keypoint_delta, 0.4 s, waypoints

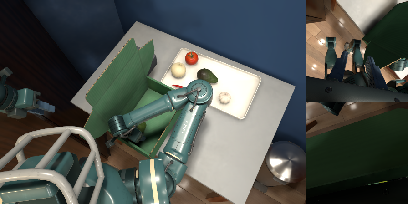R -172 918 283, 12 98 17, -81 0 59, 75. L -413 612 275, 27 95 13, 96 -28 4, 36. Base. Camera 946, -9 90 42, 99 10 0

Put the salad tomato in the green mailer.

R500468501501500499501500499 L500500500 B500500500
